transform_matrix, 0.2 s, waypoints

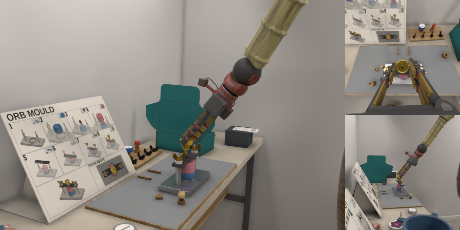R 651 147 983, 52 32 -79, 53 -85 1, 39. Camera -197 811 1259, 80 -57 -19, -57 -82 4
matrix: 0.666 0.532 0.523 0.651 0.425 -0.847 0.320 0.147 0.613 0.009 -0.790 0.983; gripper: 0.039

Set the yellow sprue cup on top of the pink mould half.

matrix: 0.664 0.538 0.520 0.650 0.431 -0.843 0.321 0.147 0.611 0.011 -0.791 0.979; gripper: 0.034
